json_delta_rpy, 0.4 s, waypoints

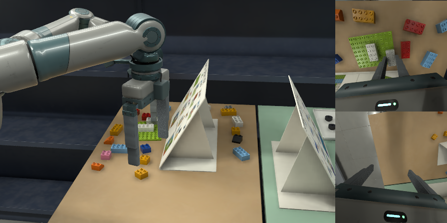R 713 -5 1131, 0 0 -100, 0 100 0, 128. L 361 670 857, 0 0 -100, -43 90 0, 31. Base. Camera 1147 -775 1604, -41 82 -40, 90 44 -2

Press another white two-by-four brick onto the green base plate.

{"right": {"position": {"x": 0.0, "y": 0.1, "z": -0.1}, "rotation": {"roll": 0.0, "pitch": -0.1, "yaw": 0.0}}, "left": {"position": {"x": -0.5, "y": -0.1, "z": 0.0}, "rotation": {"roll": -0.5, "pitch": -0.2, "yaw": 0.1}, "grip": 0.22}, "base": {"forward": 0.2, "left": -0.5, "turn_left": 0.0}}
